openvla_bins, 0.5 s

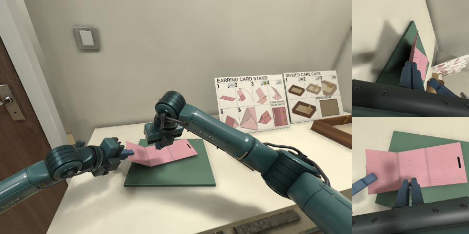R -58 99 531, -22 60 77, 90 -18 39, 7. L -166 131 534, 45 13 88, 55 -82 -16, 1. Base. Camera 420, 0 -90 -44

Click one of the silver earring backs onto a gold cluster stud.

106 132 185 118 131 125 0 128 128 128 128 128 128 0 128 128 128
